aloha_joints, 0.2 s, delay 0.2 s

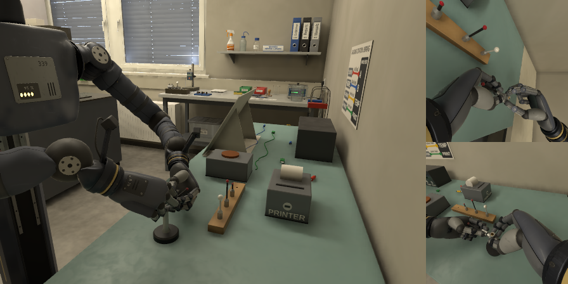R joints 49 40 -65 104 56 -43 59, 533 -19 940, -14 61 -78, 97 22 0, 11, tips 21 33 124, 24 59 125, 7 58 124, -10 43 56, -22 42 51. L joints 26 39 -50 103 64 -24 102, 529 25 929, 9 -100 -1, -77 -8 63, 4, tips 16 -38 124, 24 -56 125, 7 -56 124, -10 -43 56, -22 -42 51. Torso joints 733. Camera 852 -439 1244, -41 86 -29, 90 44 2
[0.449, 0.688, -0.878, 1.791, 1.111, -0.413, 1.773, 0.04, 0.016, -0.038, 0.124, 0.024, -0.056, 0.125, 0.007, -0.056, 0.124, -0.010, -0.043, 0.056, -0.022, -0.042, 0.051, 0.863, 0.695, -1.127, 1.821, 0.979, -0.748, 1.024, 0.11, 0.021, 0.033, 0.124, 0.024, 0.059, 0.125, 0.007, 0.058, 0.124, -0.010, 0.043, 0.056, -0.022, 0.042, 0.051, 0.733]

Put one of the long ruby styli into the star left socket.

[0.465, 0.725, -1.018, 1.739, 1.066, -0.024, 1.519, 0.00, 0.016, -0.050, 0.120, 0.022, -0.048, 0.122, 0.006, -0.050, 0.121, -0.010, -0.042, 0.056, -0.021, -0.042, 0.051, 0.852, 0.688, -1.133, 1.816, 0.955, -0.745, 1.032, 0.00, 0.017, 0.045, 0.121, 0.022, 0.053, 0.123, 0.006, 0.054, 0.123, -0.011, 0.043, 0.056, -0.021, 0.042, 0.051, 0.733]
